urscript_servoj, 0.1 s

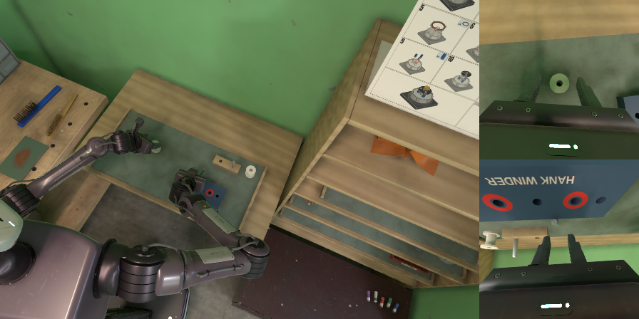R joints 30 60 -76 109 5 -56 -94, 507 -251 83, 69 -14 -71, 19 98 -1, 30. L joints 31 9 -45 76 -26 -54 -133, 608 -38 96, 53 -25 -81, -44 -90 0, 62. Torso joints 892. Base. Camera 42 -389 1282, 42 -2 -91, 13 -99 8
servoj([0.5289, 1.0467, -1.3192, 1.9102, 0.0864, -0.9803, -1.6327]) # right
rq_move(185) # right
servoj([0.5356, 0.1553, -0.7823, 1.3187, -0.4486, -0.9399, -2.3278]) # left
rq_move(112) # left
set_torso([0.892])
set_base([0.000, 0.000, 0.0000])

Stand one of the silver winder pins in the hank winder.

servoj([0.5430, 0.9902, -1.4086, 1.8213, 0.2824, -0.9704, -1.7156]) # right
set_base([0.000, 0.000, -0.0001])
